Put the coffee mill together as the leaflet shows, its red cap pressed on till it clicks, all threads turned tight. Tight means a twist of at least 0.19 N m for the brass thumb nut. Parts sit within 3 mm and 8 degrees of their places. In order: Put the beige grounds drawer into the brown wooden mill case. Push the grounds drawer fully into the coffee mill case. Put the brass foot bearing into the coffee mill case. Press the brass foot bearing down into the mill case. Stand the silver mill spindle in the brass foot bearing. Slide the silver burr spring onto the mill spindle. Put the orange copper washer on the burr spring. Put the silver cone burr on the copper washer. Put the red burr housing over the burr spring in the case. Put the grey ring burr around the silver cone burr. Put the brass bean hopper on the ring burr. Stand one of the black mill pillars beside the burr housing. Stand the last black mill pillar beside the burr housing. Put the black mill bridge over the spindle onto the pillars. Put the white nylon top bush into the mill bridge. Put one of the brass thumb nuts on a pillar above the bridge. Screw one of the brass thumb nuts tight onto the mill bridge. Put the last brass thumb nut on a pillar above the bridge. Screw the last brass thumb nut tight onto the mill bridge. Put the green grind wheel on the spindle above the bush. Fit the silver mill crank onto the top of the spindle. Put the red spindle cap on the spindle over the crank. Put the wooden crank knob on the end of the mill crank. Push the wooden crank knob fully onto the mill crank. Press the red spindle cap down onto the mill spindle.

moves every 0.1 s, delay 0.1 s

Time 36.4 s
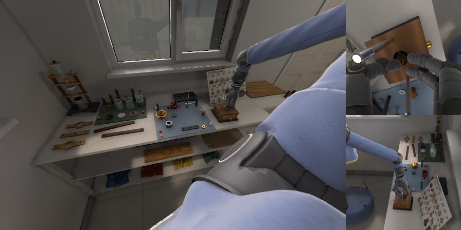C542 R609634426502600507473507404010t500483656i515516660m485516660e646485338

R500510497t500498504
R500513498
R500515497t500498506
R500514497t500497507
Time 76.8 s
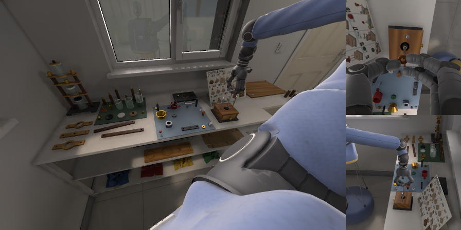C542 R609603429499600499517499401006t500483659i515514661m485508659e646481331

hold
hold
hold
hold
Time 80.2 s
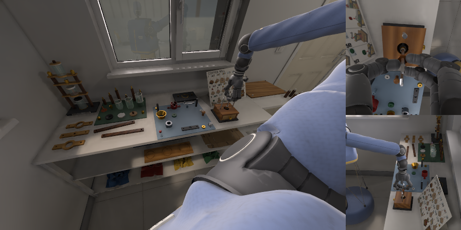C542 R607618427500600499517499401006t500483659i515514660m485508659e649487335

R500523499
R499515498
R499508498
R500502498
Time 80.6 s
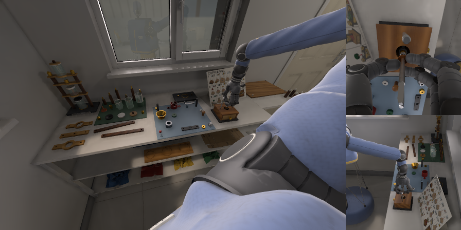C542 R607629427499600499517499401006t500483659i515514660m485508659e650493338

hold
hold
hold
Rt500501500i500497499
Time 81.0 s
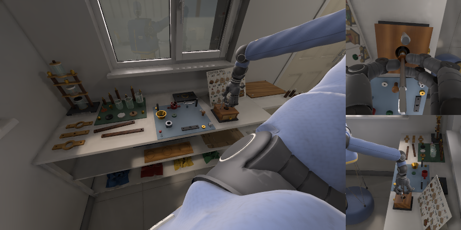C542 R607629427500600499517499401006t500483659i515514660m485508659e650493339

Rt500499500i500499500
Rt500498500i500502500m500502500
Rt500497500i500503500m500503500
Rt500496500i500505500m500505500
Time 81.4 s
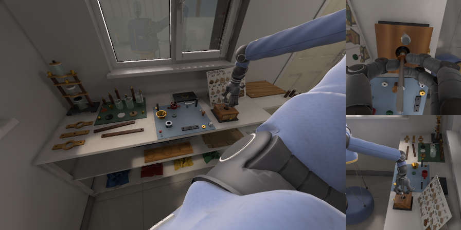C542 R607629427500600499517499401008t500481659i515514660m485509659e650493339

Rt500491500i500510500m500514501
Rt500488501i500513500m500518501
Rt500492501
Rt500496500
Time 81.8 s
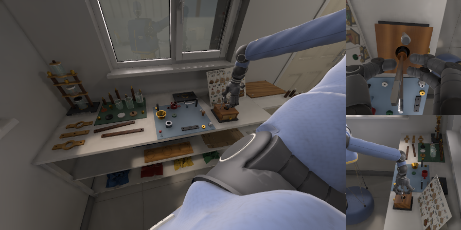C542 R607629427500600499517499401032t500471660i515526660m485524660e650493339

hold
Rt500500499
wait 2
R500498499
R500493499
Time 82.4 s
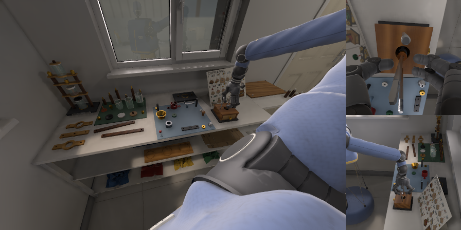C542 R607629427500600499517499401038t500469659i515529661m485529660e650493339

R500483499
R500470498
R500458498
R499449499
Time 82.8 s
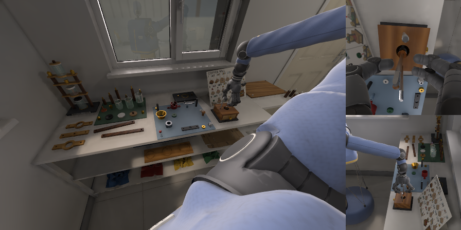C542 R607621426500600499517499401038t500469659i515529661m485529660e649487334

R500446499
R492460493
R479483481
R469504472
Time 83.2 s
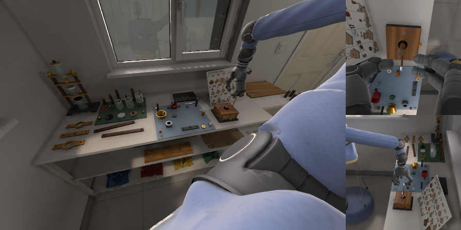C542 R605602425500600500517500401038t500469659i515529661m485529660e647479329

R465514469
R464519467
R464522467
R466526469
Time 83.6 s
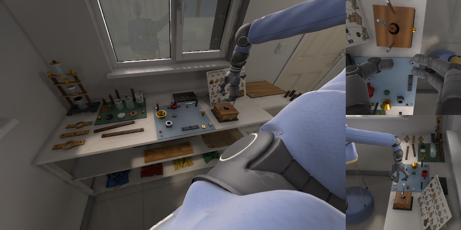C542 R592608414500600500517500401038t500469659i515529661m485529660e649481329

R470530473
R474536476
R478541480
R484543485
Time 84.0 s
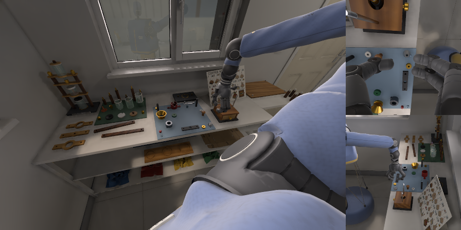C542 R578624401500600500517500401038t500469659i515529661m485529660e650492337

R490541490
R495534493501501500500
R498523497
R499512498
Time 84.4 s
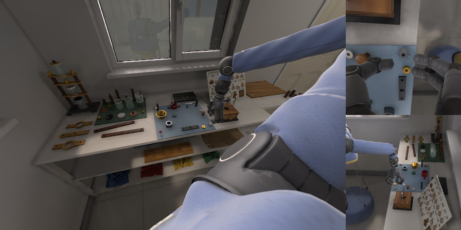C542 R574641398500600500516500401038t500469659i515529661m485529660e651501344

R500504498
hold
R500498499
hold
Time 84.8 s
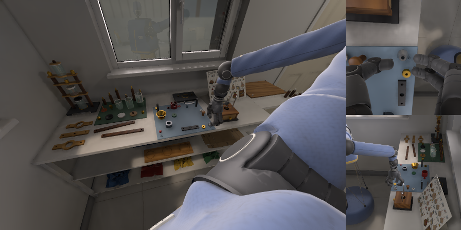C542 R574643398500600500516500401038t500469659i515529661m485529660e651502345

R500504500
R500513500
R500519500
R500520500
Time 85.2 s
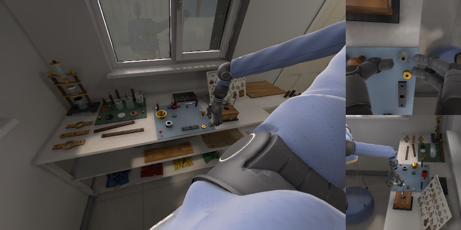C542 R574647398500600500516500401038t500469659i515529661m485529660e651505347

R500516499
R500511499
R500505498
hold
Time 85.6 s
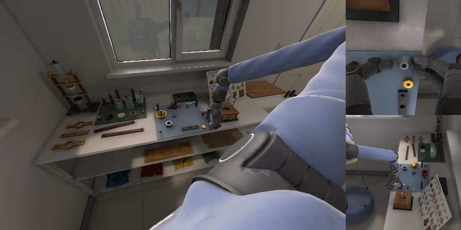C542 R574654398500600500516500401038t500469659i515529661m485530660e651509349

R500499499
hold
hold
R500499499500499500500t500506500i500494500
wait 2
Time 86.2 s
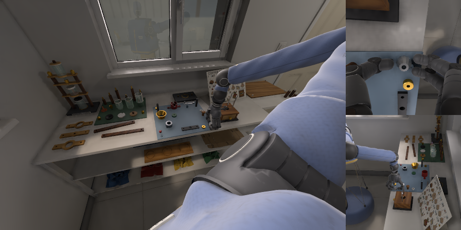C542 R574654398500600500517500401034t500472659i515527660m485529660e651509350

Rt500502500i500494500
R499499499t500502500i500494500
Rt500502500i500494500
Rt500498499i500499499
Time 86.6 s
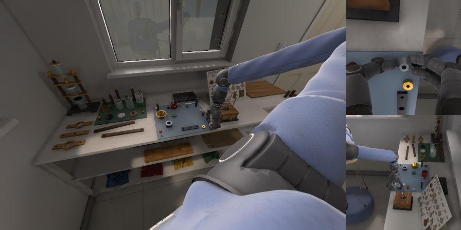C542 R574654398500600500517500401028t500475659i515521661m485530660e651509350

Rt500500498i500498498m500498499
Rt500502498m500497499
R500499499t500502499i500498499
Rt500502500
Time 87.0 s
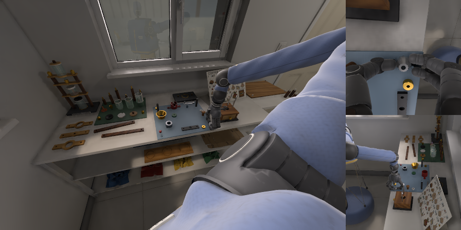C542 R574654398500600500517500401027t500475658i515520660m485529659e651509350

Ri500497500m500497500
Rt500502499i500497499m500496499
Rt500503499
Ri500497498
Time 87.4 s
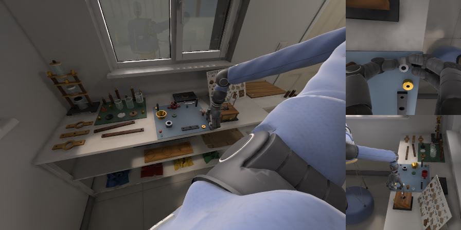C542 R574654398500600500517500401026t500476658i515519660m485529660e651509350

Rt500503499i500496498m500495499
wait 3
R500495500
R500489500
R500478499i500497499
R501466499t500503499m500493497
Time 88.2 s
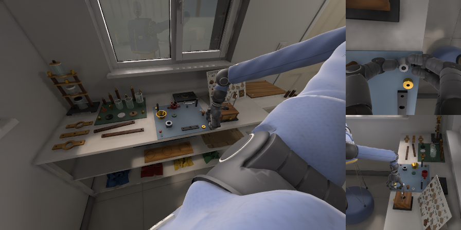C542 R574652398500600500517500401023t500477657i515517659m485528660e651506348

R502456501t500503500i500498500m500497499
R505451504i500498500m500498500
R507458506t500502502i500497502m500497502
R504479503t500503502i500497502
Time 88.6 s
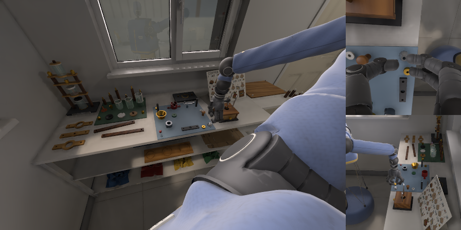C542 R576633400500600501517501401016t500480657i515514659m485523659e651495339

Rt500503501i500496501m500496501
Rt500504500i500495500m500495500
Rt500504500i500495500m500495500
Rt500504500i500496500m500495500
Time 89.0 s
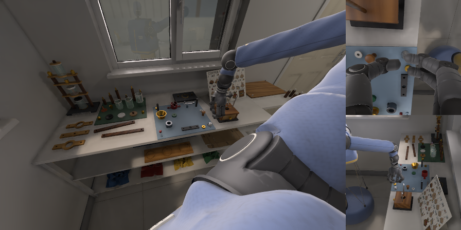C542 R576631400500600500517500401007t500484659i515510660m485518660e651494339

Rt500504500m500495500
R500497499500501500500t500493500i500512500m500503500
R499492498500505500500t500483501i500521500m500513500
R498490497500509500500t500483500i500520500m500515500
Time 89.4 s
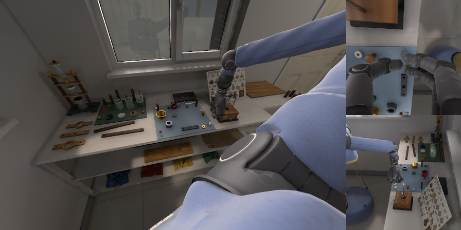C542 R576630400500600500515500401009t500483659i515513660m485516660e651494339

R497494495500514500500
R497501494500517500500
R497505495500518500500
R498505496500518500500
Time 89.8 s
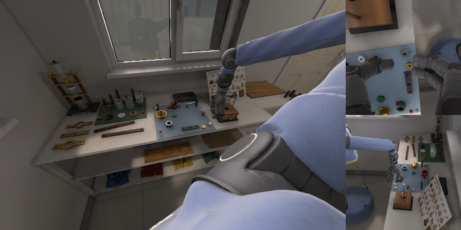C542 R575629399500600500494500400037t500469659i515529660m485529660e651495339

R498505497500519500500
R499504497500519500500
R499504498500518500500
R499504498500518500500
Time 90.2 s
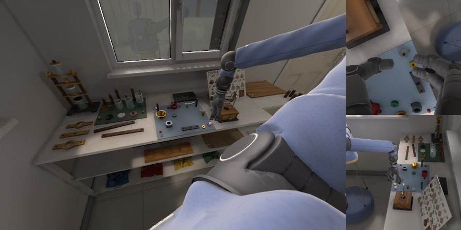C542 R575632398500600500466500406038t500469659i515529660m485529660e652498340

R499505498500519499500
R499504498500518499500
R499504498500518500500
R500504498500518500500
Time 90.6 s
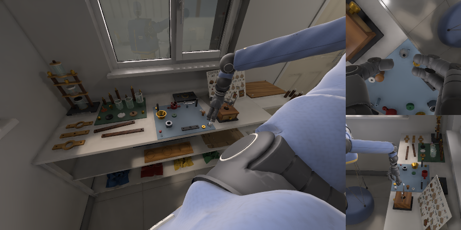C542 R574635398500600500441500419038t500469659i515529660m485529660e653500341

R500504498500518500500
R500504498501518500500
R499504499501519500500
R499504498500519500500
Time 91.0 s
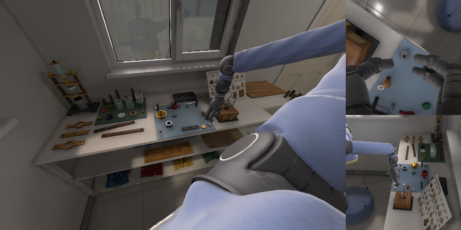C542 R574637398500600500421500438038t500469659i515529660m485529660e653503342

R500504498500518500500
R500504499500518500500
R499504499500518500500
R499504498500518500500
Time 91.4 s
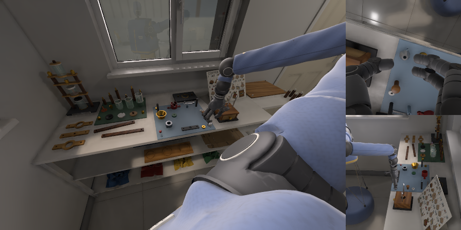C542 R574640398500600500407500463038t500469659i515529660m485529660e654505343

R500504498500518500500
R500503499500518500500
R500504499500518500500
R499505499500518500500
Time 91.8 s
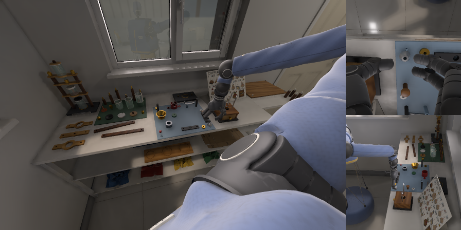C542 R574642397500600500401500489038t500469659i515529660m485529660e654507344

R499505498500518500500
R500504498500518500500
R500504499500518500500
R500505499500518500500
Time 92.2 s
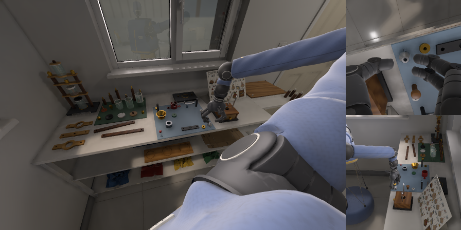C542 R574645397500600500401500517038t500469659i515529660m485529660e654509344

R500506499500518499500
R499506498500518499500
R499506498500516500500
R500505499501513500500
